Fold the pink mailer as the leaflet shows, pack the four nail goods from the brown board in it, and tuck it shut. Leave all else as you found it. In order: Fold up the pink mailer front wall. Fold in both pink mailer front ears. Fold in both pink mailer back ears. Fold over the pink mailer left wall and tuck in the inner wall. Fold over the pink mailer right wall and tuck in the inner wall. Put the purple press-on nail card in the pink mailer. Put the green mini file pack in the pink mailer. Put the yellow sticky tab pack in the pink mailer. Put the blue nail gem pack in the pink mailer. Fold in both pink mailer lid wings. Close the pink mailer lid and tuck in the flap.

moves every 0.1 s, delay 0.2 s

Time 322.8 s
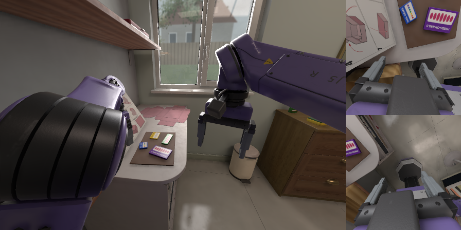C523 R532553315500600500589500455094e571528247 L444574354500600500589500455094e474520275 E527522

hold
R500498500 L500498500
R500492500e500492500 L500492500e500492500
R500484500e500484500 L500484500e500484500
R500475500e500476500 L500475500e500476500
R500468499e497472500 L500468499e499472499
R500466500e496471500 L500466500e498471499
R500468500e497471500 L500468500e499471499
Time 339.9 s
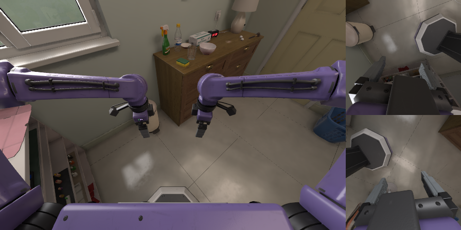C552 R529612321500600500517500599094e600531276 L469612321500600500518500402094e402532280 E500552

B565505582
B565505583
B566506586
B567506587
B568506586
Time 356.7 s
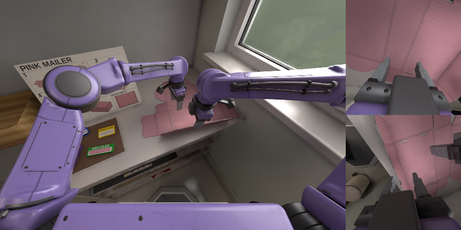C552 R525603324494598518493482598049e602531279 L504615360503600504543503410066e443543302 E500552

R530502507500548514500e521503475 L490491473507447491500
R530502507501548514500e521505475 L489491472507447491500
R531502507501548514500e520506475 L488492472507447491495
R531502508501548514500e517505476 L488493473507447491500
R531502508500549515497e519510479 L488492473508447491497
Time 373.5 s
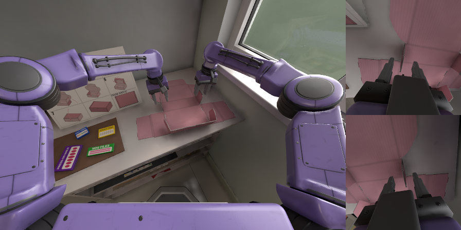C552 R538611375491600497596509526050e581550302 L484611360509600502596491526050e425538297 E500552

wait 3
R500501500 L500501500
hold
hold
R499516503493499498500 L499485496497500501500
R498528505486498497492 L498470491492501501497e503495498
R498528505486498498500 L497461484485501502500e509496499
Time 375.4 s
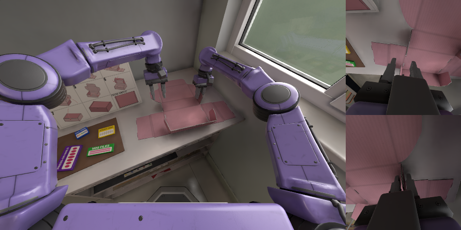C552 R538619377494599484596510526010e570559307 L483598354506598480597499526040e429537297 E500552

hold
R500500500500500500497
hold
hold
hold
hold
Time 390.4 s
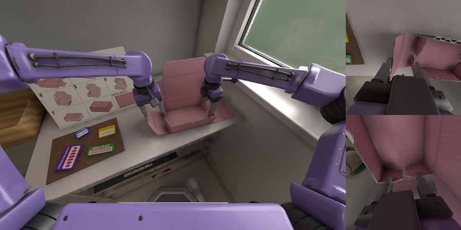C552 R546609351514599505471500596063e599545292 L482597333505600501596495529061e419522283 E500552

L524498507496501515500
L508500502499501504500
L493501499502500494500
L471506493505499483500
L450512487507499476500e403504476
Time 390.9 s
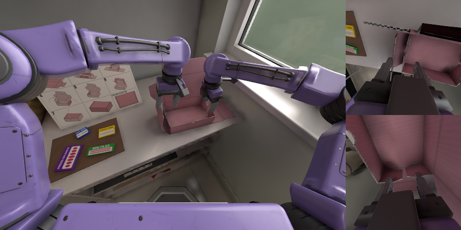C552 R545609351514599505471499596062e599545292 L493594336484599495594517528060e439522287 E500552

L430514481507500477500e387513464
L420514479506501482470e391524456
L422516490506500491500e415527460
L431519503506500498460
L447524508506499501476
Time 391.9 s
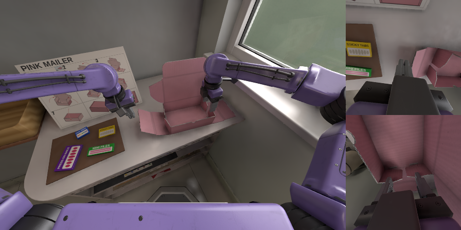C552 R546609351514599505471499596062e599545292 L453607331512599512595485529003e389533268 E500552

hold
hold
hold
hold
hold
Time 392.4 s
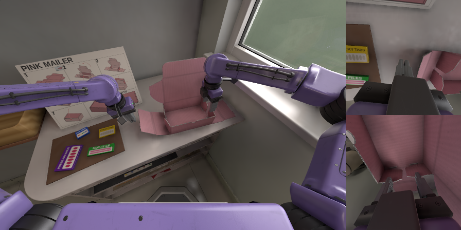C552 R545609351514599505471499596062e599545292 L452613331514598515594482528003e386536268 E500552

hold
L501501503
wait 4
L512502505503500495500
L522502508507499490500
L530498511511498485500
L533490512515497484500e491509495
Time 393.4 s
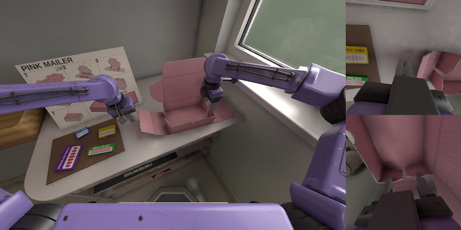C552 R545609351514599505471499596062e599545292 L453614332515598516594481528003e386536269 E500552

L534482512517496486500e496501494
L534477512519494491500e505490496
L533475511518493496500
L532476510518492500513
L531480509517492503500
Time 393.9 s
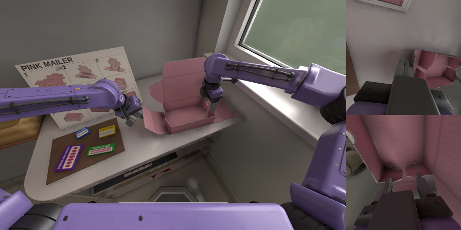C552 R546609351514599505471500596063e599545292 L465610336530589535588460526003e385537268 E500552

L529484509516492504524
L530491510515493505500
L532498511514493504521e548474514
L533507511
L533513510506498501500
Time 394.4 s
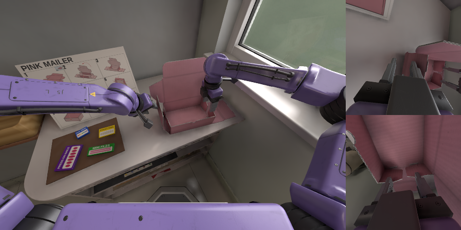C552 R546609351514599505471500596062e599545292 L476602340522579557586457526039e399524269 E500552

L530517509502499502500
L525517507500500503500
L518512505
L511507503499501502500
L505504502499501501497
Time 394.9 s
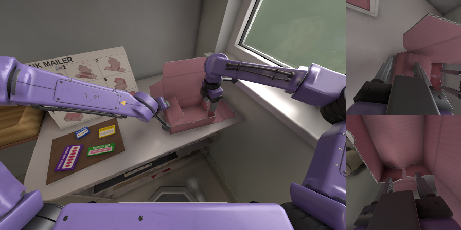C552 R546608351514599505471499596062e599545292 L488605343516574565587457526060e416519277 E500552

hold
hold
L501502501
hold
hold
L507504504497500505500
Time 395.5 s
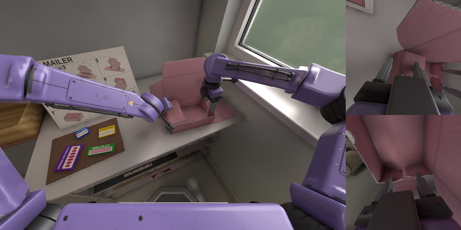C552 R546608351514599505471499596062e599545292 L490607344516574565587459526057e418519279 E500552

L513507506496500511500
L515513507494500518500
L513520506493501523494e548503516
L507526503492500526500e549508517
L502528501491500527494
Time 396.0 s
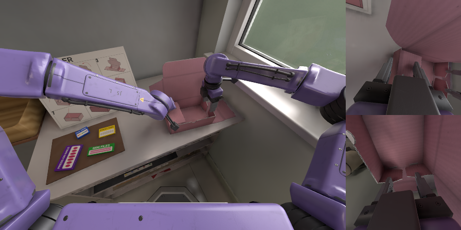C552 R545608351514599505471499596062e599545292 L493610345504579561592474527051e429519282 E500552

L496526499491500527500
L492523498491500526496
L489515498493500521500
L491510498495500515488
L492505499497500509500
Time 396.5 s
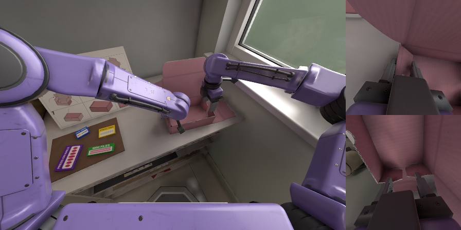C552 R545608351514599505471499596062e599545292 L492617344478582553596507528041e443522286 E500552

L494505500498500507490
L495504500497500507490
L497504500498500506490
L497504500499500501490e498502503
L497504500500499496490e489500502
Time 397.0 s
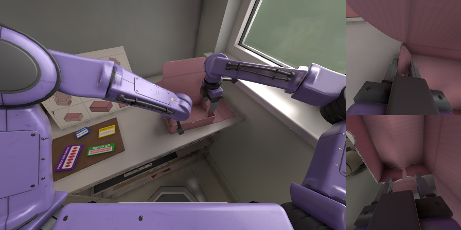C552 R545608351514599505471499596062e599545292 L491618344473581552595513528033e447522286 E500552

L497505500501499492490
L498505500502499490490
L499505500501500492490
L499505501500500496491
L500506501499499499492
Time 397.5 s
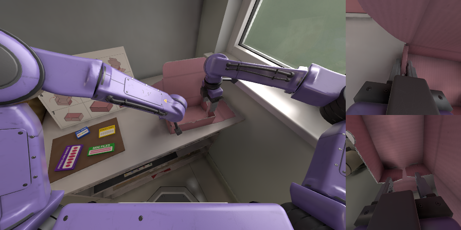C552 R546609351514599505471499596062e599545292 L490618344482582555596502528016e442521286 E500552

L500506501499499500493
L501506501499500500493
L501506501499500500494
L501507501499500500507
L501512501
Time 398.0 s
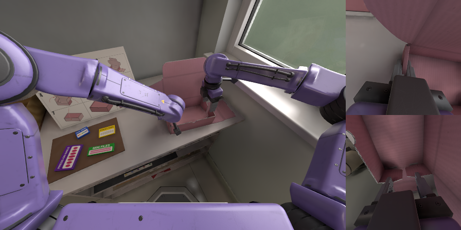C552 R546608351514599505471499596062e599545292 L490618344484582555596500528013e441521285 E500552

L501519501
L501523501499500499507
L501526501499500500507
L500526502499500499507e505511510
L500523503
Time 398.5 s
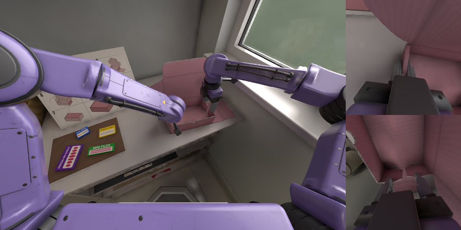C552 R546609351514599505471499596062e599545293 L490620344483582555596500529014e442522287 E500552

hold
hold
hold
hold
R502496500 L500509504
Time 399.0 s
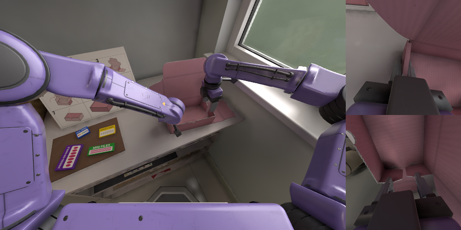C552 R546609352514599505471499596062e599545293 L490622344484583554596500529014e442523288 E500552

R502482499499502501500 L499501505501501501500
R501480498500512502500e500489494 L495500508501503501500
R499484497501523503500 L490499512501505500500
R497494496501531503500 L485499514502507500500
R496500494501535503500 L481499513502508500500
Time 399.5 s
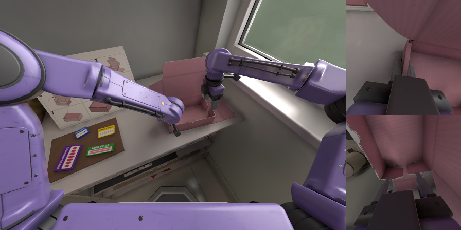C552 R545604350513599503477500597063e598543291 L489621344484583554596501527014e440522286 E500552

R496502494501536503500 L481500513501508500500e475503503
R497503494501537504500e498492496 L482500513501508500500e474505503
R498504494501537504500e499493496 L483501513500508500500
R498504494500537504500e500494495 L483501513500508500500
R497503494500537503500e500493495 L483501512500508500500
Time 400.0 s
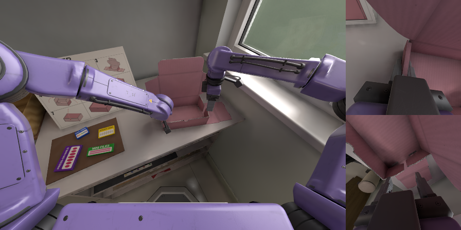C552 R544604347509600499524498597063e597539289 L483621349490582556599500517014e432523287 E500552

R497503494500537503500 L483500512501508500500
R496504494501537503500 L483500512501508500500
R497504494501537503497 L483501513501508500500
R497504494501537504500 L483500513501509500500
R497503495501537504500e501492492 L483501513501509500500
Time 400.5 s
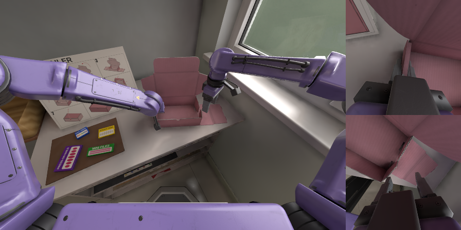C552 R543605345504600497568500573063e597536286 L476622353497583556600500506014e422526287 E500552

R497503495501537504500e502493492 L482501513501509500500
R497503495501537503500e501492492 L483501513501508500500
R497503495501537503500e500491491 L483501513501508500500
R497503495501537503500e499490491 L483501513501508500500
R497503495501537504500 L483501513501508500500
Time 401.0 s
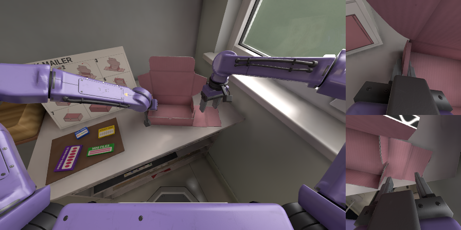C552 R542606343497600498595503531060e597532283 L470621358503583556600500494014e413529286 E500552

R498505495500535504500 L483500513501508500500
R504515496500526503500 L487500510501506500500
R511526496 L493501506
R517534496 L497506502
R519536496e514514503 L500511501
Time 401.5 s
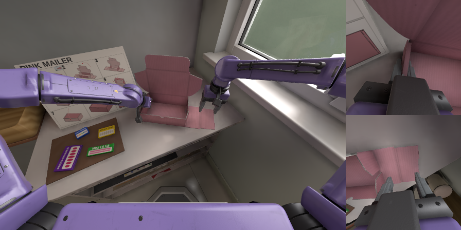C552 R542609341492600501599508486060e597528280 L464621363509583556599500484014e406532285 E500552

R515527498 L500511501
R508516499
hold
hold
hold
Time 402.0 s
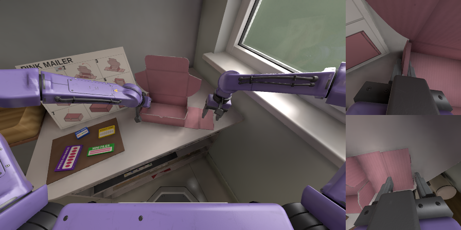C552 R547620340492600501598508483060e601532281 L463622363509583555599500484014e405533286 E500552

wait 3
R499500503
hold
R499501503
hold
hold
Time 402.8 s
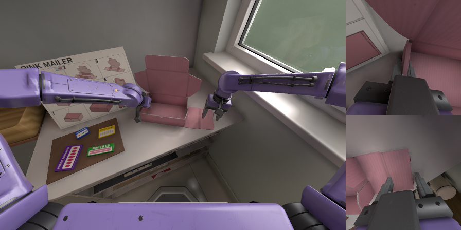C552 R547620341492600501598508483060e601532281 L463622363509583555599500483014e405533286 E500552

hold
R500507504
R501514505
R500516505
R498515504
R495509503
R493505503
